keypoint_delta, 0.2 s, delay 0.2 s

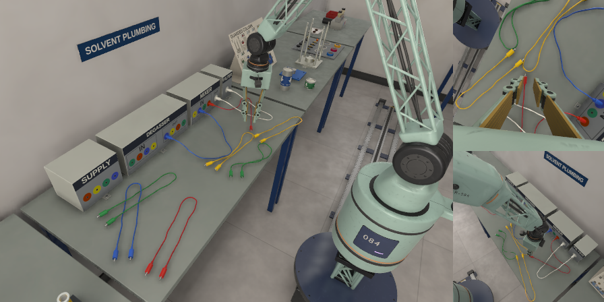R 149 752 1130, -2 100 -1, -99 -2 13, 29. Camera 1651, 3 65 76, 100 -5 0

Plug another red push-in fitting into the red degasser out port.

R508500504504500506503501499
